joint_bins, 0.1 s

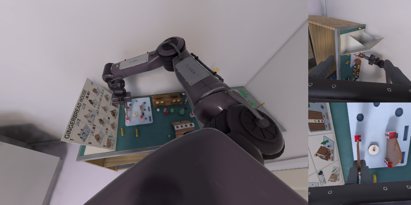R joints 96 22 -117 75 -67 11 -6, 556 -142 142, 0 0 -100, -50 -87 0, 4. L joints 105 146 -87 122 -72 48 138, 262 440 365, 66 -56 -50, 45 -23 86, 110. Torso joints 861. Base. Head -38 52. Camera 113 -44 715, 48 -38 -79, -61 -79 0

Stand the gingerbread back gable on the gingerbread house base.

127 128 128 127 129 128 128 0 128 128 128 128 128 128 128 255 128 128 128 128 128 128
